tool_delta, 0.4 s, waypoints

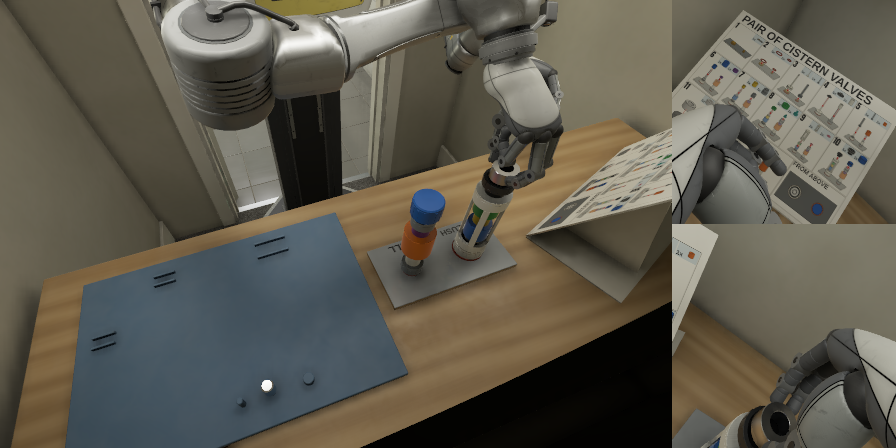R 243 365 385, -1 100 0, 34 0 -94, 32, tips 14 25 134, 26 73 135, 7 73 135, -11 47 60. L 384 435 617, -20 41 -89, -98 0 21, 36, tips 13 -15 134, 16 -87 136, 7 -47 80, -11 -44 71. Base. Camera 600, -3 79 61, 100 3 0

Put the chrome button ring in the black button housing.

R500499508500500500485t500514497i499495498m500493498r500499500 L500500500500500500499t500500500i500500500m500500500r500500500 B500500500
